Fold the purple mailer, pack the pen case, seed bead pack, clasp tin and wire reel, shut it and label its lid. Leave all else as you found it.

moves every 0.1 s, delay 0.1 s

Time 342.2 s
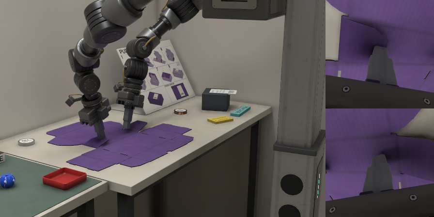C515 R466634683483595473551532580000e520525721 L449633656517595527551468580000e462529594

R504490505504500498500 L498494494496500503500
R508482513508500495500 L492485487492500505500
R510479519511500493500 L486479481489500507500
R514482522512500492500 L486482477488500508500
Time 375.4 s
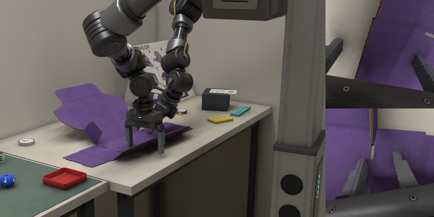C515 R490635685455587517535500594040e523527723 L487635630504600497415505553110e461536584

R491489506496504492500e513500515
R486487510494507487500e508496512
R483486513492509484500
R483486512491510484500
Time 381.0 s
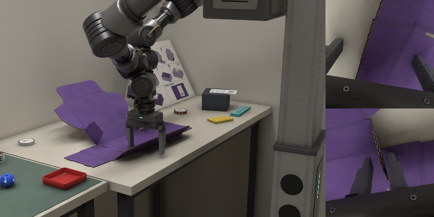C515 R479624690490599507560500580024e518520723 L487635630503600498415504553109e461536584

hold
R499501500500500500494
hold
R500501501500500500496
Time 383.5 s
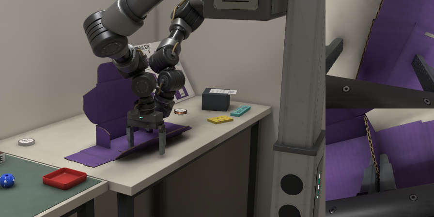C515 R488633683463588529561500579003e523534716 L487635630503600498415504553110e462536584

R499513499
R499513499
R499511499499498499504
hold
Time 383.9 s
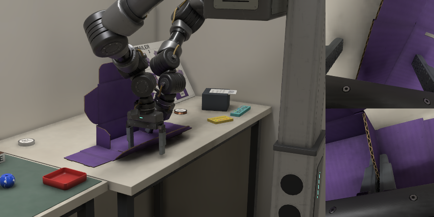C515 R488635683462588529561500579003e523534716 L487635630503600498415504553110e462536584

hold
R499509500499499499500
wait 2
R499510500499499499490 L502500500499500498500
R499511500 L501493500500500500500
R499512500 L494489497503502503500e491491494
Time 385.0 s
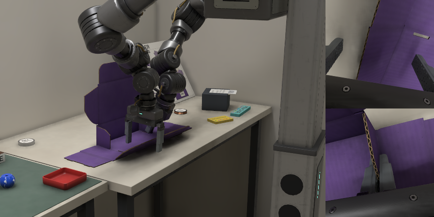C515 R488635683462588529561500579003e523534716 L484630627492599506418490556110e456532577

L480490494507504510500
L479486499506502506500
L478482505504500502500
L478482510502499498500
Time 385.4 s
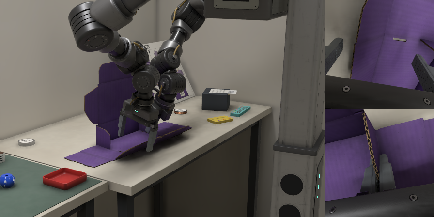C515 R488635683462588529561500579003e523534716 L476625625481597516422475558110e452528570

L481486512500499495500
L480490512499499493500
L481494512498499492500
L481499511496500492500
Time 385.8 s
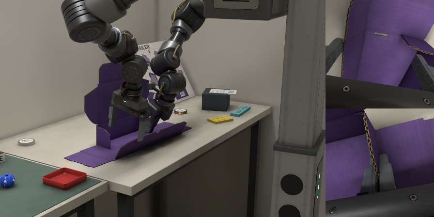C515 R488635683462588529561500579003e523534716 L469619629488598516420481557110e449523570

L482503510495500492500
L485504508495500493500
L489503506496500495500
L493502504497500497500
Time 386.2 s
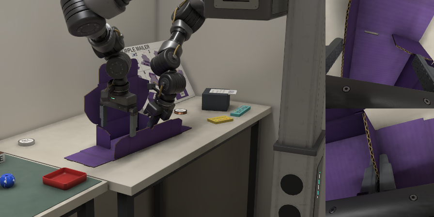C515 R488635683462588529561500579003e523534716 L464619632498599510418493557110e449521574

L495502502498500498500
L496504502499500498500
L497506502
L497508501
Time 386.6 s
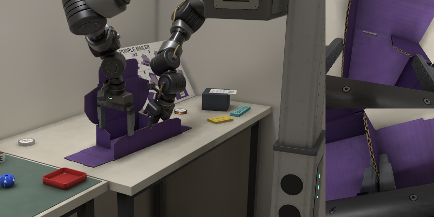C515 R488635683462588529561500579002e523534716 L463619633502600508418497558110e449521575

L497509501
L497507502e501501504
L497507502499500500500
hold
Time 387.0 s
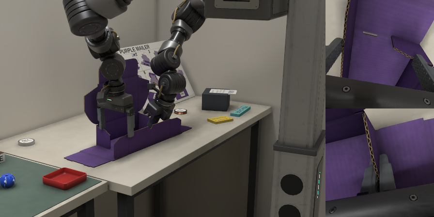C515 R488635683462588529561500579002e523534716 L463620633501600509418496558110e449522575

hold
L498508502
L498509502
R500514500 L498510502
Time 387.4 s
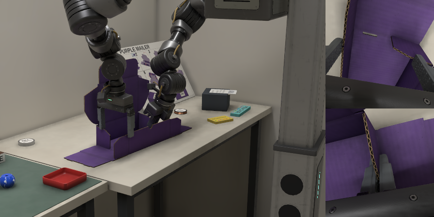C515 R488635683462588529561500579002e523534716 L463621633500600509418495558110e449521576

R500512500 L498511502
R500511500499499499500 L499512502
R500509500 L499513502
R500508500
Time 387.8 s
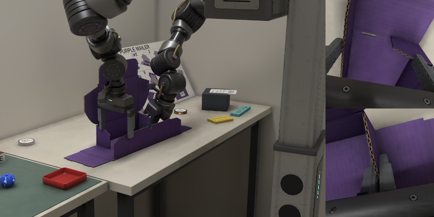C515 R488635683462588529561500579002e523534716 L463621633499600509418494557109e449522575

R500507500
L499512501
R500506500500499500500
hold
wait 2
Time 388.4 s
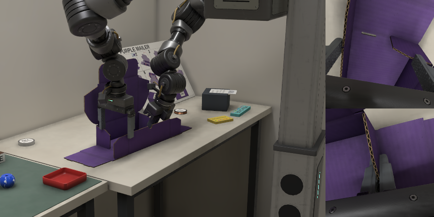C515 R488635683462588530562500579002e523534716 L463621633498599510418493557109e449522575

R500506500500499499513
hold
hold
hold
R498507498499499500500
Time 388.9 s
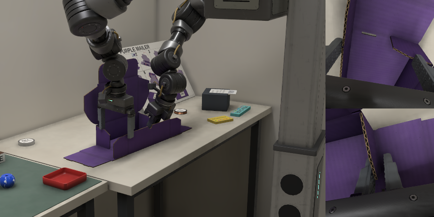C515 R488635683462587530561500579014e523535716 L463621633498600510418493557109e449522575

hold
R498506498
R498505499 L500513501
R498503499
R498501499
R501489498498500499500
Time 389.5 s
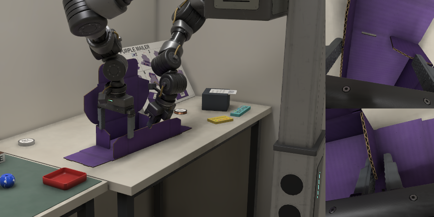C515 R488635683461587530561500579015e523535716 L463621633498599510418492557109e449522575

R506468496497500497500e500491511
R516457495495499494500e501488515
R527459495494499491500e501487515
R538471496492499488500e497481514
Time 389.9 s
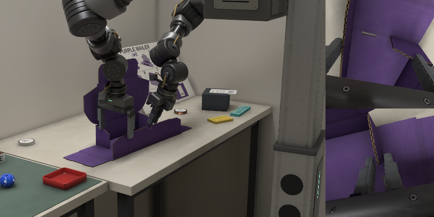C515 R493622680466591525560501580015e524530721 L463621633498599510418492557109e449522575

R546483497491500487500e494475515
R553494498491500486500e502483517
R555500496491500487500e513497517 L501512499
R544503496493500490500e515504513
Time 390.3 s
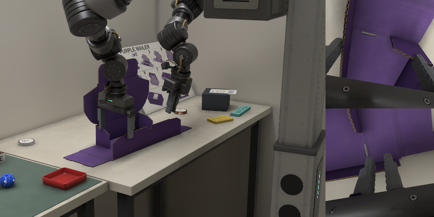C515 R513615678482597513560501580015e525524728 L463621633498599511418492557110e449522575

R523503498496500494500
hold
hold
hold
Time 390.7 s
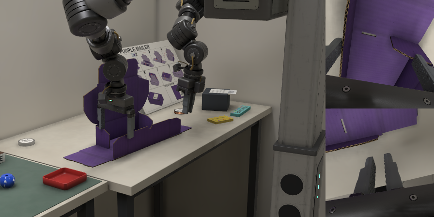C515 R522615677488599508560500580015e527525730 L463621633498599510418492557110e449522575

hold
hold
hold
R497502502
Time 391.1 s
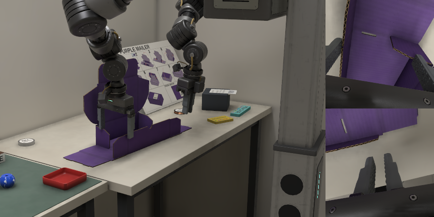C515 R522615677488599508560500580015e527525730 L463621633498599510418492557110e449522575

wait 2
R498501501
hold
R498503501500500500537
R497514501500501500500 L501513499
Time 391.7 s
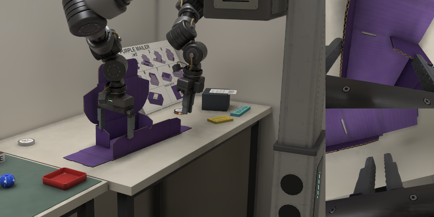C515 R522616677488599508560500580015e527525730 L463621633498599510418492557110e449522575

R497526502
R497532504 L501514499
R496531506
R493520511
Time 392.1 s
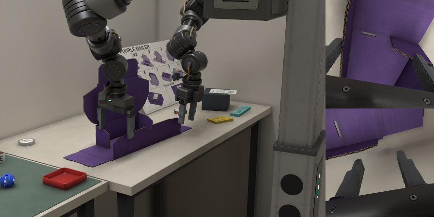C515 R521627678488599509561500580052e533531730 L463621633497599511418492557110e449522575

R489509517
R483501519
R479500516
R475501511
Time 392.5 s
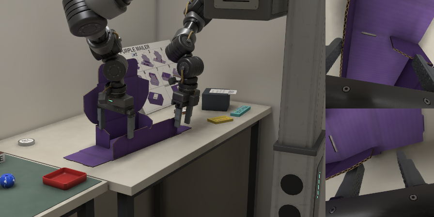C515 R517629684488599509560500580052e535530733 L463621634497599511418492557110e449522575

R471501505e488493496 L501514498
R470501498e483495489
R471500491
R476501487
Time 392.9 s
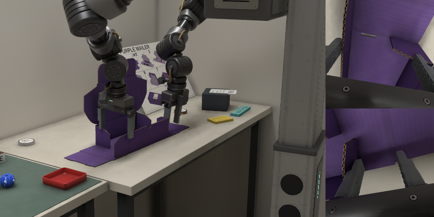C515 R507629685488599509560500580052e531527731 L463621634497599511418491557109e449522575

R481501486
R486501483
R490501481
R495502480
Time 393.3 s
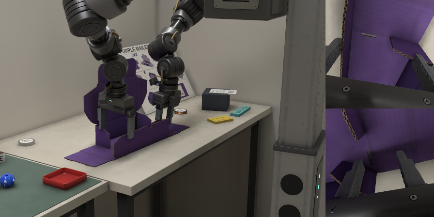C515 R500628677488599508560500580052e524529723 L463621634497599511418491557110e449522575

R498502482
R500502488
R499501499
R500501514
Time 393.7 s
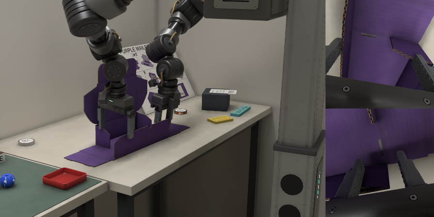C515 R500629672488599509561500580053e522530719 L463621634497599511419491558110e449522575

R502501530
R510501541499500498500
R517502544498500497500
R519502545497500497500e527486536
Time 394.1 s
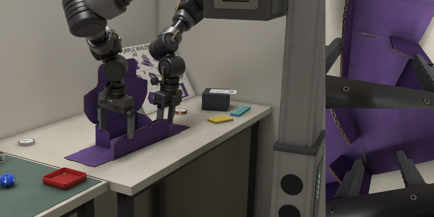C515 R504629686490599508561500580052e530527731 L463621634497599511419491557110e449522575

R517502546497500497500
R512501548497500496500
R509502549497500496500
R507502549497500496500
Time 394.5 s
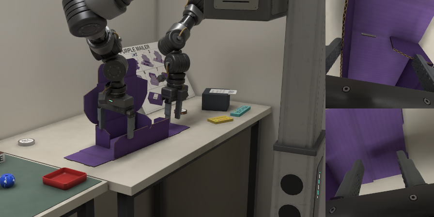C515 R511629705495600504561500580052e541521743 L463621634497599511419491557110e449522575

R507503549497500496500
R507509545498500497500
R508514538498500497500
R505512524
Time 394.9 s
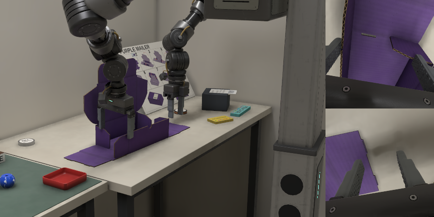C515 R514631721498600501561500580052e547518749 L463621634497599511419491557110e449522575

hold
hold
hold
hold
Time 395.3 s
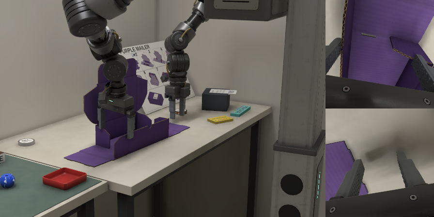C515 R515633725499600500561500580052e549518749 L463621634497599511419491557110e449522575

hold
hold
R497501500
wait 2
R498502501
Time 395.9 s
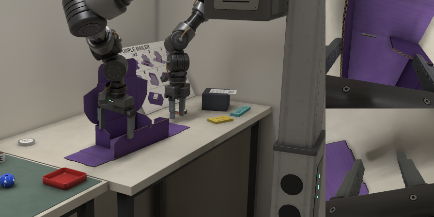C515 R515632724499600500561500580052e549518749 L463621634497599511419491557110e449522575

hold
R496505503
R491509507500498500500
R490512508
R492511505500498499500
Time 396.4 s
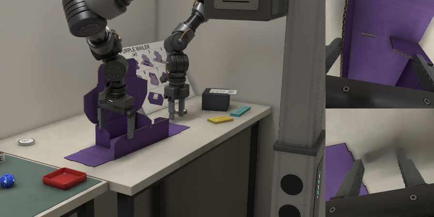C515 R513635726499600500559501580052e548520748 L463621634497599511419491557110e449522575

R495508500
R496504498e494500496
R495502496
R493502495
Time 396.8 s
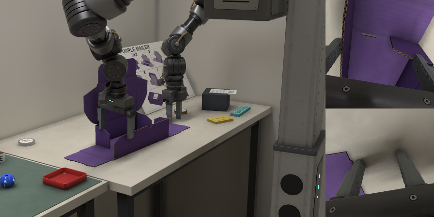C515 R512637726500600500558500581052e545520746 L463621634497599511419491557110e449522575

R494500496498500501500
R494496496495500504500
R493490494490500507500
R491485492486500510500
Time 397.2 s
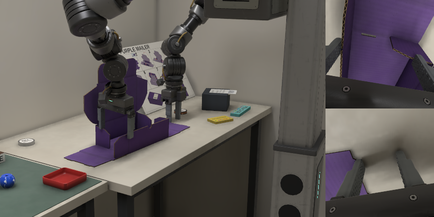C515 R511636725497600497559504581051e549519749 L463621634497599511419491557110e449522575

R489482488484500512500
R485481484483500512500
R481485478483500512500
R477491473483499512500
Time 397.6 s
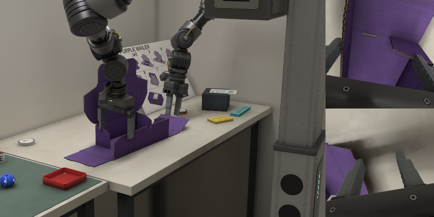C515 R509628721482596477556529577050e560516754 L463621634497599511419491557110e449522575

R475500471487499509500
R479509475
R484519483501500499500
R489520492506500495500
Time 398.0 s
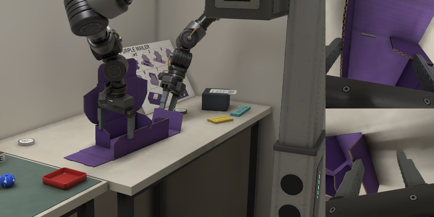C515 R503626713473589463552546572052e561519753 L463621634497599511418491557110e449522575

R496516499510500492500
R499514501514500489500
R498508500512500494500
R495499497506501505500e502498502
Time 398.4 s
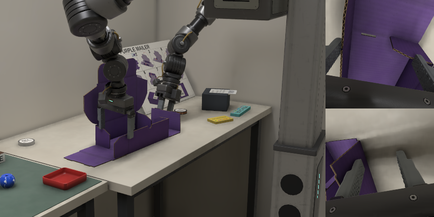C515 R501633710482595476556530577052e550522748 L463621634497599511418491557110e449522575

R494492494501502514500
R492486491499502519500
R489483488501502519500
R487481485504502518500
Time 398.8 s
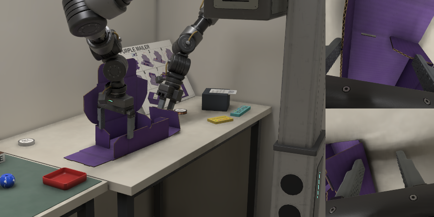C515 R499629708464591480552538577052e560522751 L462621634497599511419491558110e449522575

R486481482506502516500
R485483481508503515500
R485487481509503514500
R484490480508503513500
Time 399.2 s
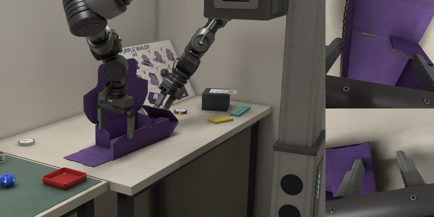C515 R494621701443582490546541579052e564527750 L462621634497599511419491558110e449522575

R483492478506502509500
R481494476503501504500
R480496474
R479498473e476508486
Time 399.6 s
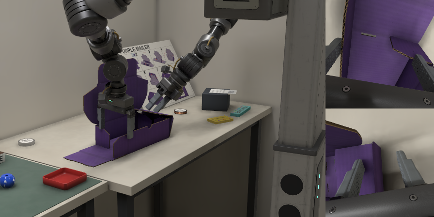C515 R488617693434576498544540580052e560533745 L462621634497599511419491558110e449522575

R480502475500499500500e477508486
R484507481499499501500
R489512488501500499500
R494514495505502495500
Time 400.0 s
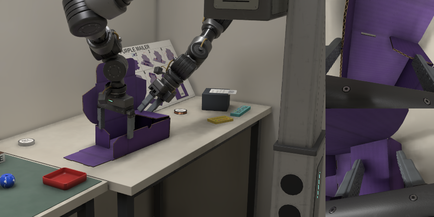C515 R482618684434575497543541580052e554537739 L462621634497599511419491557110e449522575

R495515498509503491500
R495518500512504489500
R495518501513505490500
R496517501512505491497
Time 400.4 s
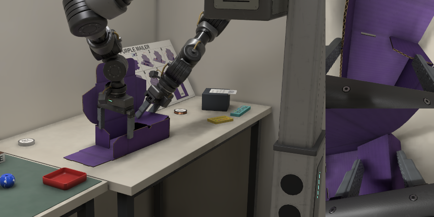C515 R481623682443581511551524583053e547541732 L462621634497599511419491557110e449522575

R497514502508503493500
R497508502504501496500
hold
hold
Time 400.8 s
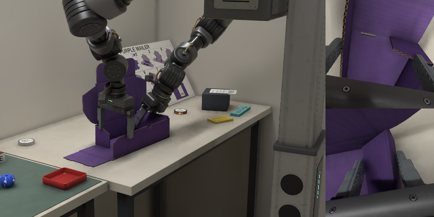C515 R481627682450584522555512583050e545544727 L462621634497599511419491557110e449522575

hold
R498502501
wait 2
R501504506503502497490 L502511497496500495500
R505506511506503495490 L502509498497500496500
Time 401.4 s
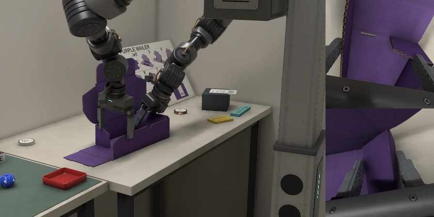C515 R481627683451584523556510582047e546545726 L462621634497599511418491557110e449522575

R506506512507503494460 L502506499498500497500
R504503509506502495460 L502504499498500498500
R503501505 L502501500499500498500
R500500501 L501499500499500499500
